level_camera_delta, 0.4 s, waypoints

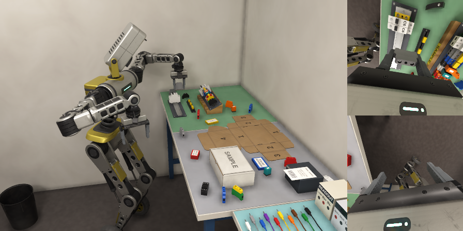R -208 721 1248, 0 100 0, -89 0 -45, 110. L 13 749 1997, 1 100 0, 99 0 17, 55. Base. Camera 896, -2 44 90, 100 4 0

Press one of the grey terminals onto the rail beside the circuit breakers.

R500500500 L468529521500500501490 B500500500
